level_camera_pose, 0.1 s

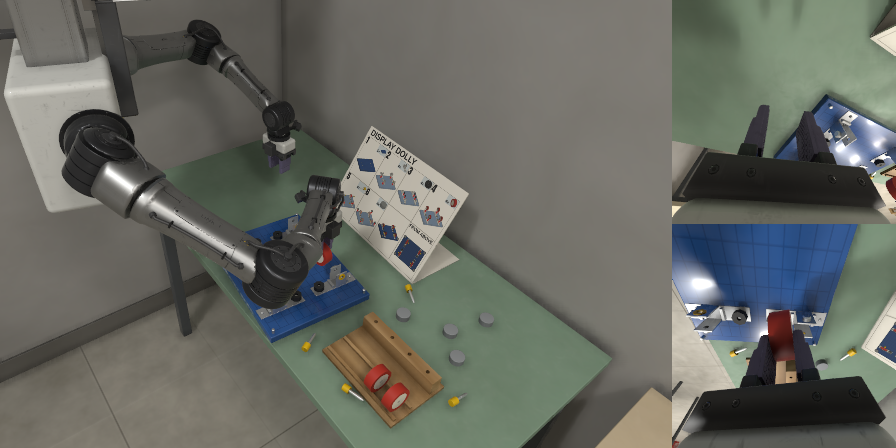R 13 896 999, 0 100 0, 68 0 73, 24. L -128 904 1379, 0 100 0, 76 0 -65, 36. Base. Camera 1052, 4 63 77, 100 -6 0
R503724500500600500568500573024 L468726595500600500576500435036 B500500500

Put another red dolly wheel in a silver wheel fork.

R498722515500600500535500594000
